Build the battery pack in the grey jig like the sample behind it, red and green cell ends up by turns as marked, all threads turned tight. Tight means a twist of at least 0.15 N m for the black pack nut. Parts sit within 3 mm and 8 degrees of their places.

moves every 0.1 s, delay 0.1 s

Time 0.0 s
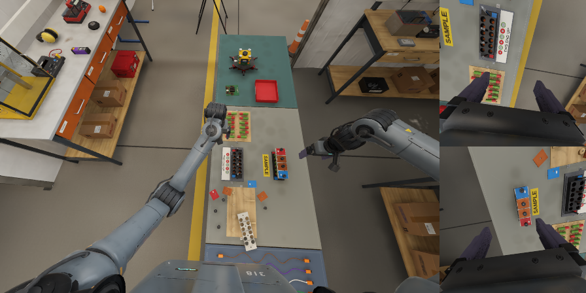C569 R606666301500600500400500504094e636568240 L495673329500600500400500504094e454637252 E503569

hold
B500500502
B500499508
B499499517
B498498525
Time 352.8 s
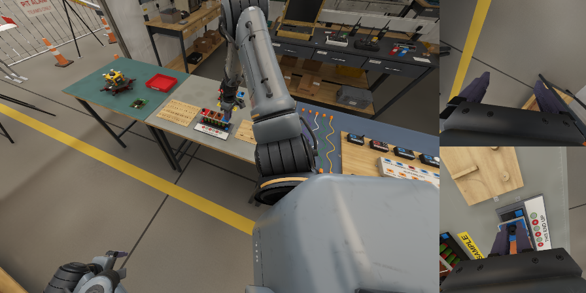C555 R512656412500600500440500420017e514525363 L405676235500600500492500400094e481640190 E415555

hold
R500500500500500500510
R500500500500500500508
hold
hold
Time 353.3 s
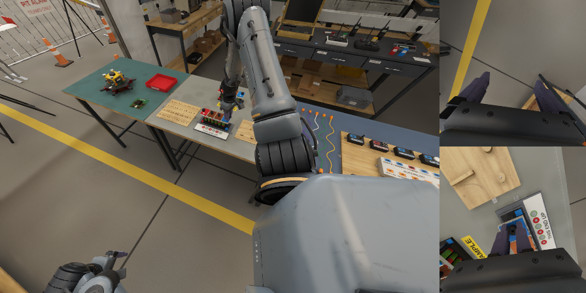C555 R512656412500600500439500421027e514525363 L406676235500600500492500400094e481640190 E415555

R500500500500496500500
R500500500500478500500
R500500500500459500500
R500500500500450500500
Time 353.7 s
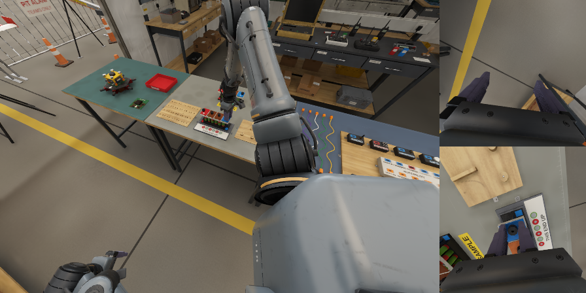C555 R512656412500600500459500409025e510526362 L406676235500600500492500400094e481640190 E415555

R500500500500449500500
R500500500500449500500
R500500500500449500500
R500500500500448500500
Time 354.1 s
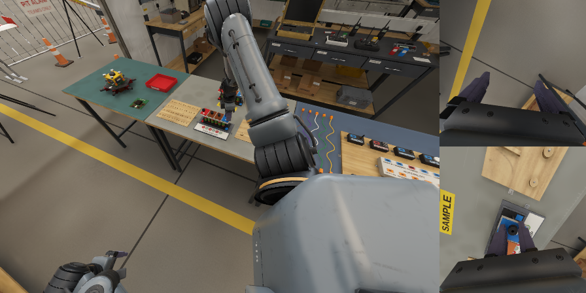C555 R512656412500600500535500406025e501529360 L406676235500600500492500400094e481640190 E415555

R500500500500449500500
R500500500500449500500
R499500500500448500500
R500500500500449500500
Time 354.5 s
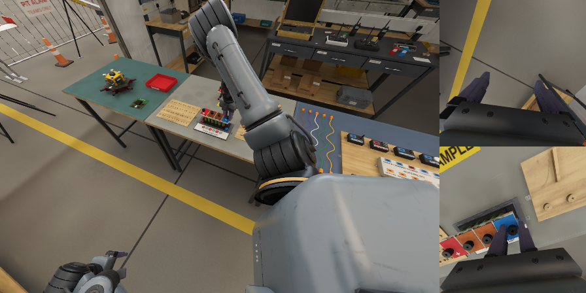C555 R512656412500600501591500458025e493534359 L406676235500600500492500400094e481640190 E415555

R501500500500449500500
R500500500500449500500
R500500500500449500500
R500500501500449500500e489513498
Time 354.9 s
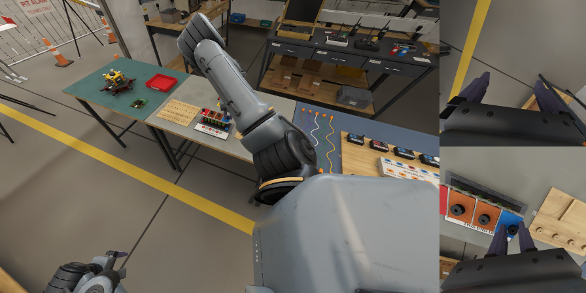C555 R512656412500600501594500535025e486541357 L406676235500600500492500400094e481640190 E415555

R500500501500448500500
R500500500500449500500
R500500499500449500500
R500500500500448500500
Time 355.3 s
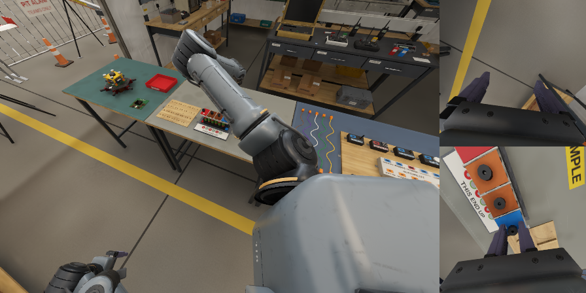C555 R513657409500600501542499591025e482550352 L407678231500600500492500400094e482641186 E415555

R500501500500452500500
R500500500500471500500
R500500500500490500500
hold
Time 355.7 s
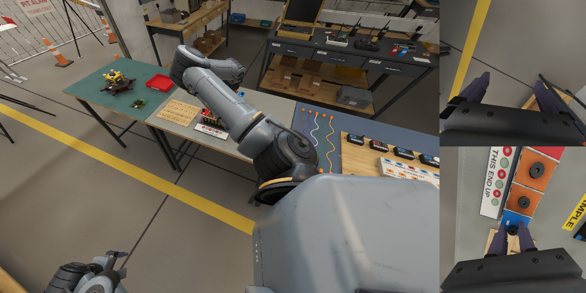C555 R513657409500600501487499599025e479554352 L407677231500600500492500400094e482641186 E415555

R501500500500500500474
hold
R500500500
hold
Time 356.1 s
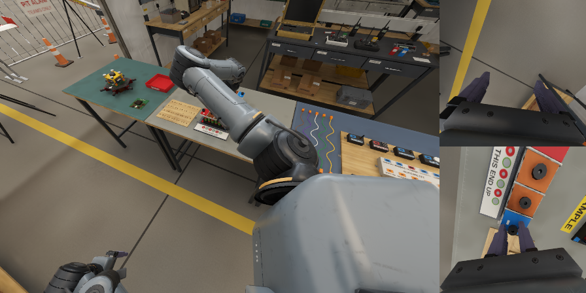C555 R513657409500600501486499599018e480554352 L407677231500600500492500400094e482641186 E415555

hold
hold
R500500500500504500500
R500500500500521500500e506489502
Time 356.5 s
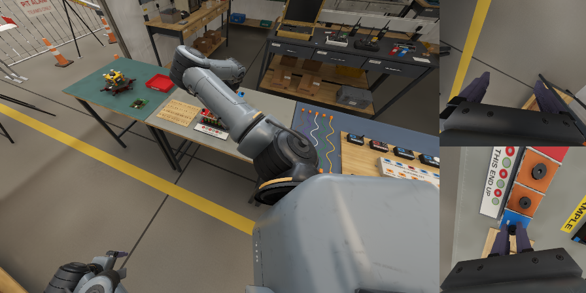C555 R513657409500600501489499599017e480554352 L407677231500600500492500400094e482641186 E415555

R500500500500539500500
R500500500500546500500
R500500500500548500500
R499500500500548500500
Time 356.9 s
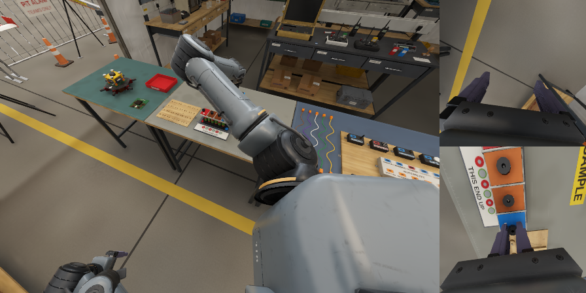C555 R513657409500600501551499586017e483547353 L407677231500600500492500400094e482641186 E415555

R499500500500548501500
R500500500500548501500
R500500500500548501500
R500500500500548501500
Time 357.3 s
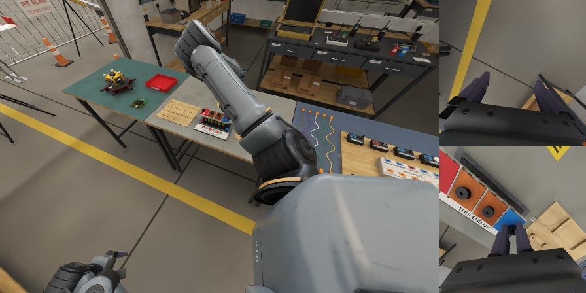C555 R513657409500600501596500529017e488541354 L407677231500600500492500400094e482641186 E415555

R499500500500548500500e517484504
R499500500500548500500
R499500500500548501500
R500500500500548501500
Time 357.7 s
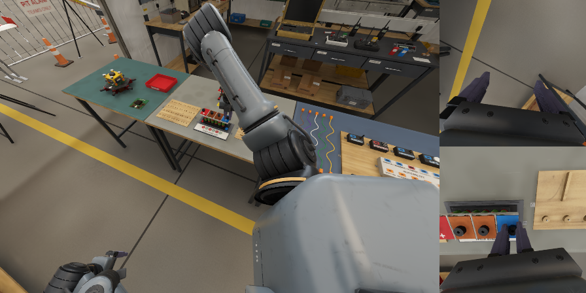C555 R513657409501600500591500458017e495535356 L407677231500600500492500400094e482641186 E415555

R500500500500548501500
R500500500500548501500
R499500500501546501500
R499500500501538500500
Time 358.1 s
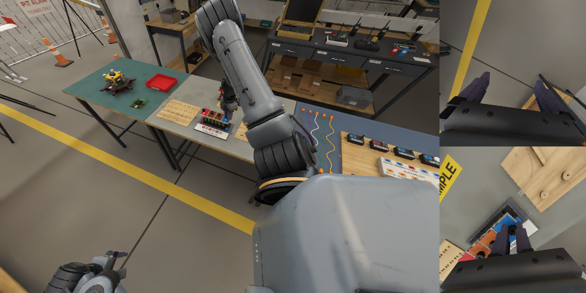C555 R513657409500600500540500408017e502530357 L407677231500600500492500400094e482641186 E415555

R500500500500529500500
R500500500500525501500
R500500500500524501500
R500500500500523500500
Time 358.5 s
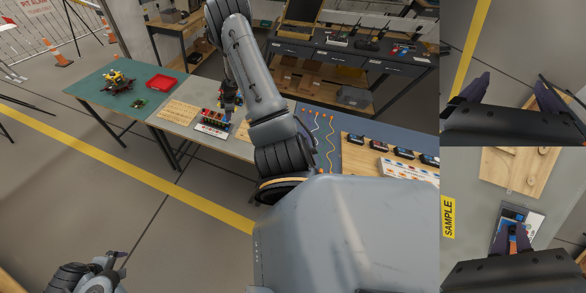C555 R513657409500600500500500400017e507529358 L407677231500600500492500400094e482641186 E415555

R499500500500522500500
R499500500500514500500
hold
hold
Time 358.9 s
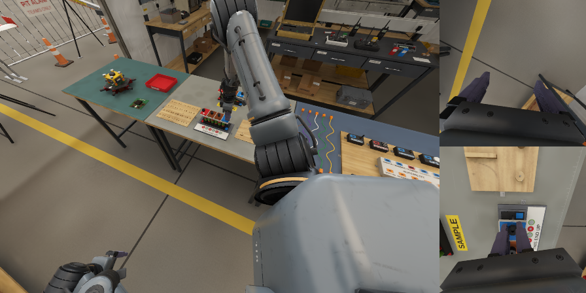C555 R513657409501600500479500402017e509528358 L407677231500600500492500400094e482641186 E415555

R500500500500501501510
hold
hold
hold
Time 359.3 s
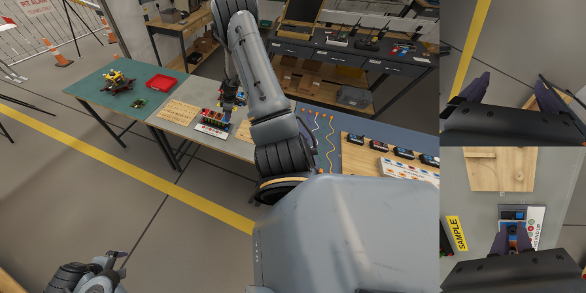C555 R513657409500600500478500402027e509528358 L407677231500600500492500400094e482641186 E415555

R500498500
R500489500
R500478497500500500532
R502470488
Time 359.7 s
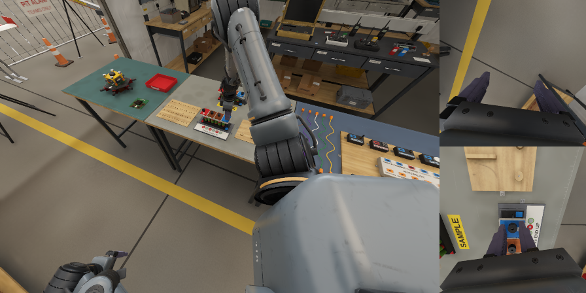C555 R513652408500600500478500402041e509524356 L407677231500600500492500400094e482641186 E415555

R503465478
R505466471
R505471469e488474469
R504478475e487483474
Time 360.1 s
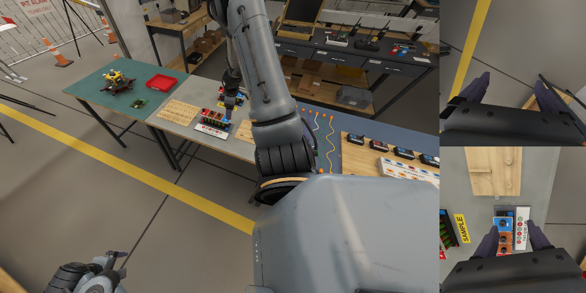C555 R515638397500600501478501402059e506511343 L407677231500600500492500400094e482641186 E415555

R503486483e493488482
R501492491e498493491
R500496496e499496496
Re500499499
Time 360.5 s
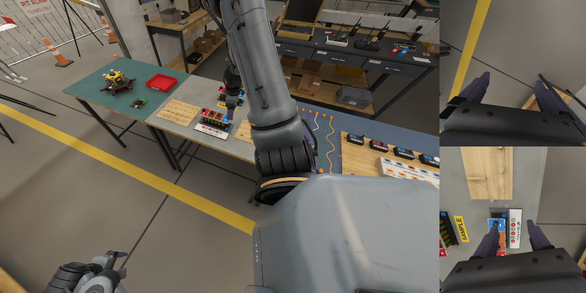C555 R516634392500600500478500402059e504508338 L407677231500600500492500400094e482641187 E415555

hold
hold
hold
hold
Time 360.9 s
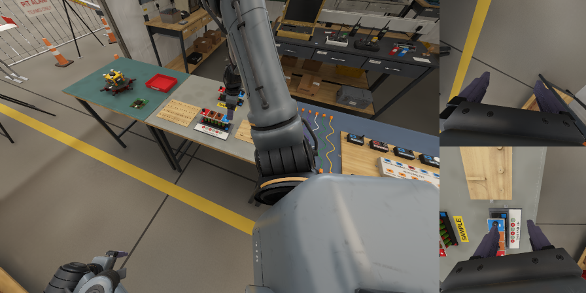C555 R516634392500600500478500402059e505508338 L407677231500600500492500400094e482641186 E415555

hold
hold
hold
hold
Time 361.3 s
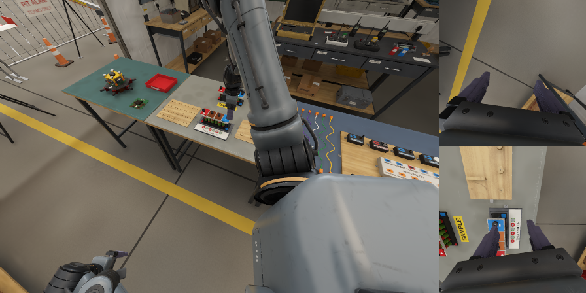C555 R516634392500600500478500402059e505508338 L407677231500600500492500400094e482641186 E415555

done
